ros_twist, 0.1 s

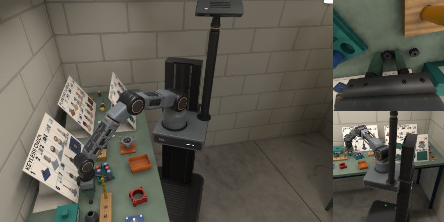R 552 -298 15, 0 0 -100, 89 45 0, 32. Base. Camera 1129 223 915, -82 -21 -54, -26 97 1

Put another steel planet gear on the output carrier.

twist: {linear: {x: -0.002, y: 0.002, z: -0.011}, angular: {x: 0.00, y: 0.00, z: 0.00}}
gripper: {position: 0.000}
cmd_vel: {linear: {x: 0.000, y: 0.000}, angular: {z: 0.00}}
